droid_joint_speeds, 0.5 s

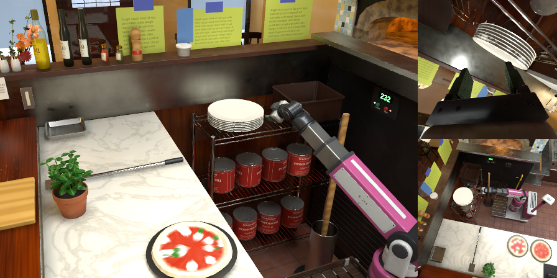R joints -23 121 74 80 -26 -60 -20, 654 232 1196, 91 -2 -42, -28 72 -63, 64. Camera -898 1182 1989, 82 -33 -47, -36 -93 1

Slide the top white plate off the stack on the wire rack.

[0.11, -0.03, 0.012, 0.012, 0.51, 0.06, 1.49, 0.35]
